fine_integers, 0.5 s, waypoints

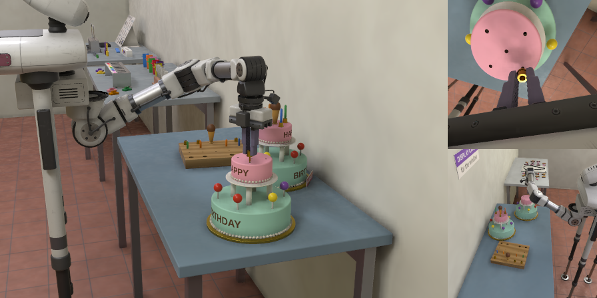R 642 -381 238, 0 0 -100, 56 -83 0, 14. Base. Camera 147 -1759 709, 28 91 -30, 96 -29 0
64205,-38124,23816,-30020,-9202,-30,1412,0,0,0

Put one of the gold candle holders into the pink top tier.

64218,-38154,21591,-30028,-9207,-29,784,-48,9,0
